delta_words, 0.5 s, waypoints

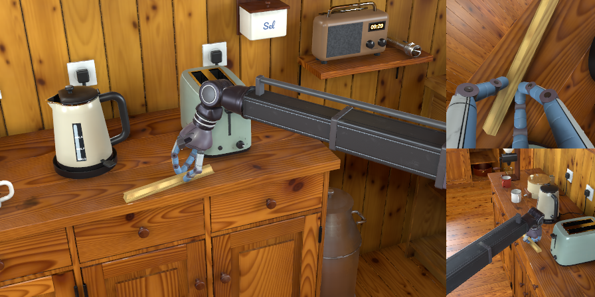R -130 830 1381, -41 91 -1, -48 -20 85, 12, tips 0 -31 146, 6 1 147, -6 3 148. Camera 857, -1 48 87, 100 2 0

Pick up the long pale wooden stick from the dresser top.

R right 0 open 16t500480502i501503499m498502499
